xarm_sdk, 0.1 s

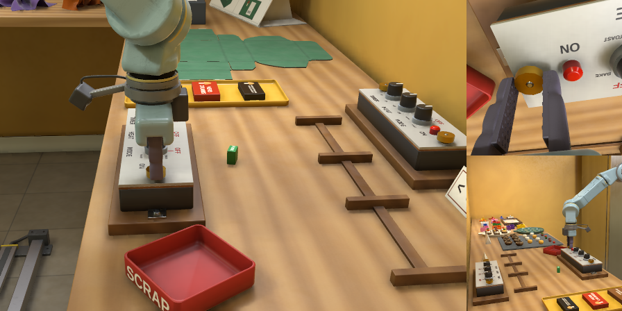R 561 -103 79, 1 1 -100, -2 100 1, 24. Camera 571 -777 398, 12 90 -42, 99 -12 3
arm.set_servo_cartesian([560.6, -103.0, 79.4, 179.7, 0.5, -179.1])
arm.set_gripper_position(281)

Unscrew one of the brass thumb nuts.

arm.set_servo_cartesian([553.1, -104.9, 79.4, 180.0, 0.1, -151.1])
arm.set_gripper_position(169)
